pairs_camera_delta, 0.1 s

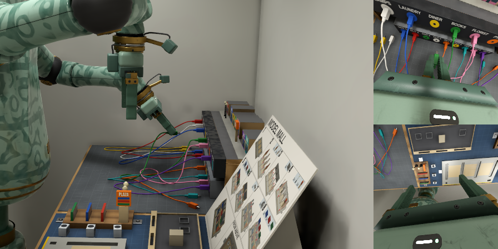R -123 -36 1194, -4 97 23, 18 23 -96, 110. L -48 17 1728, 62 75 22, 6 23 -97, 11. Base. Camera 539, 3 -97 -23

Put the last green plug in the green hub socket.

R: position x=+0 y=+0 z=+0 | L: position x=+2 y=+2 z=+44 rotation rx=+0.4 ry=+1.6 rz=+0.2 grip=-11 | base forward=+0 left=+0 turn_left=+0.0
